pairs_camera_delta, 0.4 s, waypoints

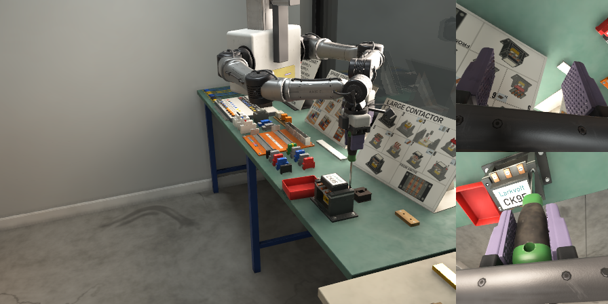R 392 -27 1258, 7 91 40, 15 39 -91, 31. L 458 -120 1440, 4 93 37, -70 -24 67, 75. Base. Camera 763, -7 -91 -40

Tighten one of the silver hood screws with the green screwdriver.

R: position x=-2 y=-6 z=-1 rotation rx=-1.3 ry=-17.0 rz=-7.5 grip=-31 | L: position x=+0 y=+0 z=+1 | base forward=+0 left=+0 turn_left=+0.0
